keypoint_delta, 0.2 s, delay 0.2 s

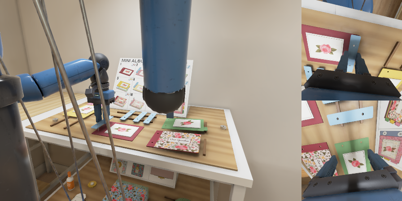R 96 249 691, 6 100 -2, 29 0 96, 94. L -192 272 645, 0 100 0, -95 0 32, 25. Base. Camera 316, 0 28 96, 100 -1 0

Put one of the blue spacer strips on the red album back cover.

R515508498503500499501500500 L500511500523500493476500508
